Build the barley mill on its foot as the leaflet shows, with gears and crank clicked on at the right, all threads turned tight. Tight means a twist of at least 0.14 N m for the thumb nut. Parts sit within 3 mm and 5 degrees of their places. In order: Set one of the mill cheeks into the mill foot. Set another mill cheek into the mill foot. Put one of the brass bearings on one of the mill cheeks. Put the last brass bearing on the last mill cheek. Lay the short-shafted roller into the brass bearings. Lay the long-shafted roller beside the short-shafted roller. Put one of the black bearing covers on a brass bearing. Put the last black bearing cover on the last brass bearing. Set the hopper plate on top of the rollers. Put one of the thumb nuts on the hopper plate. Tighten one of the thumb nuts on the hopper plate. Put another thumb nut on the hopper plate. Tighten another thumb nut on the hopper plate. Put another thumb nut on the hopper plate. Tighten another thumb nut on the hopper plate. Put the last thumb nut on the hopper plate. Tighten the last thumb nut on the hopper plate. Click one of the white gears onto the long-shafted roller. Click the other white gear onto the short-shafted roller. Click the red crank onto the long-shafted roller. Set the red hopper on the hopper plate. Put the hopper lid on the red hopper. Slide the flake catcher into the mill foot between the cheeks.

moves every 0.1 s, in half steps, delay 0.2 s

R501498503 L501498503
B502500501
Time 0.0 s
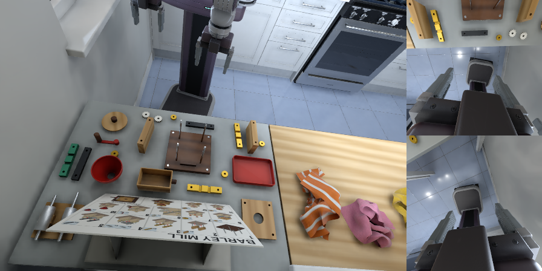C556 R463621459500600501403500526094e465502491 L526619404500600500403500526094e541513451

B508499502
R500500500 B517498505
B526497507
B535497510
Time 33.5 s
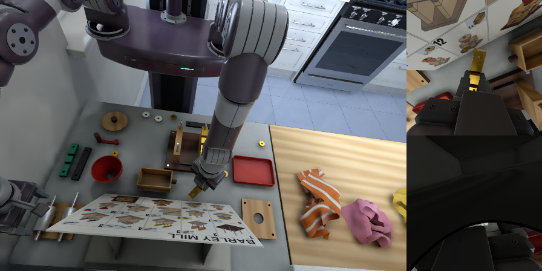C556 R410663282500600501504499600086e422560334 L524665310499600499422500563021e526540330

L441422533500462500500
L442428544502464501500
L447438565502466501500
L458450584502468501500
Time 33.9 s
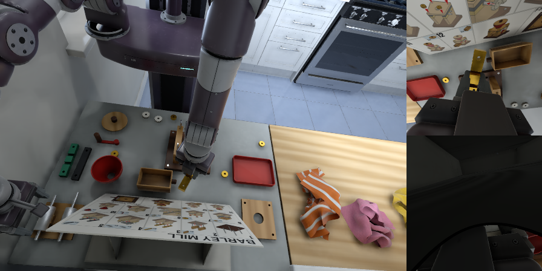C556 R410663282500600501504499600086e422560334 L512649314500600499408500540021e518526338

L473464598502474501500
L488476604502478501500
L498490597500482500500
L502500584500484500500
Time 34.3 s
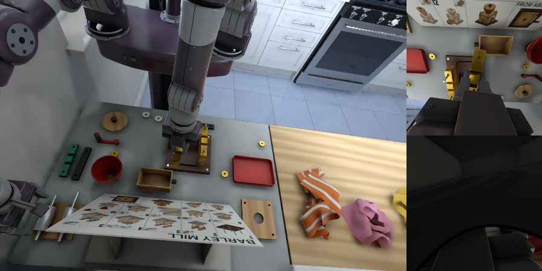C556 R410663282500600501504499600086e422560334 L502638330500600499402500518021e511514350

L503512555502490501500
L503520529503494499500
L503516513
hold
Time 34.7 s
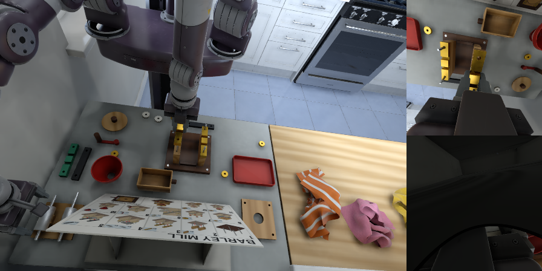C556 R410663282500600501504499600086e422560334 L502638346499600499400499507021e507512355

hold
hold
hold
hold
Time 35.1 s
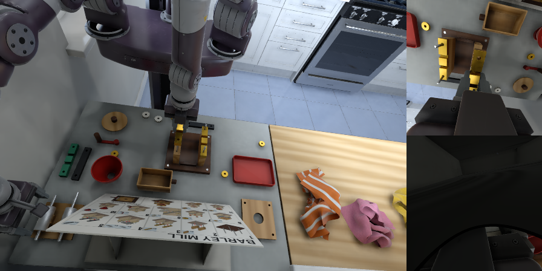C556 R410663282500600501504499600086e422560334 L502641348500600500400500506021e505514354

hold
hold
L502508501
L503520499497498501500
L501530498
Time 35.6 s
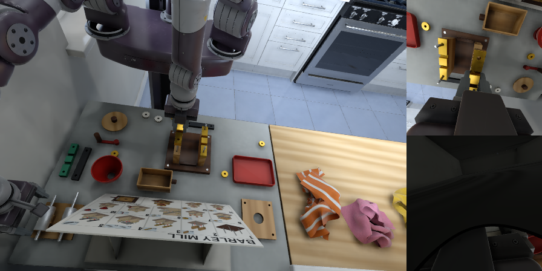C556 R410663282500600501504499600086e422560334 L502641348500600500400500506021e505514354

L500538500
L501544503
L502546501
L504536502
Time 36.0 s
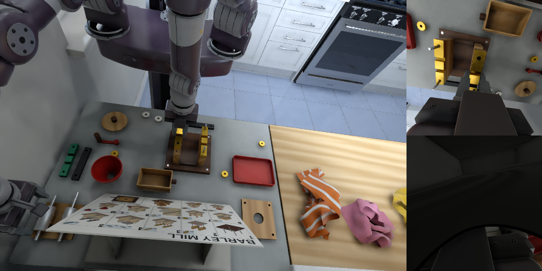C556 R410663282500600501504499600086e422560334 L502647347500600499400500505022e503520349

L502522501
L501508503500500500500
hold
L504498502
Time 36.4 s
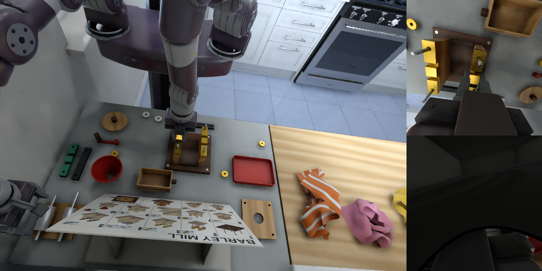C556 R410663282500600501504499600086e422560334 L502656347500600499400500505021e500529345

hold
L502500501500500500514
hold
hold
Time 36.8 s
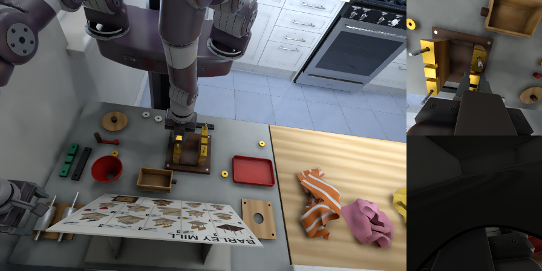C556 R410663282500600501504499600086e422560334 L502656347500600499400500505021e500529344

hold
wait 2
R506510501
R509524500
R512534499
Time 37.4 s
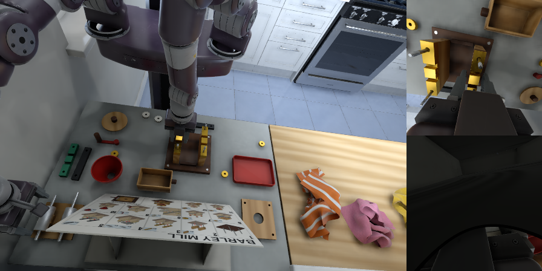C556 R410663282500600501504499600086e422560334 L502656347500600499400500505035e500529344

R508532497
R504526500
R503518504
R501508503
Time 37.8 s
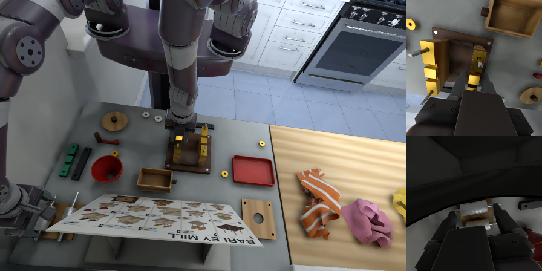C556 R412669282500600501504499600086e423566333 L502656347500600499400500505035e500529344

hold
R502496501500500500500
R502498501500500500460
R502498501500500500460
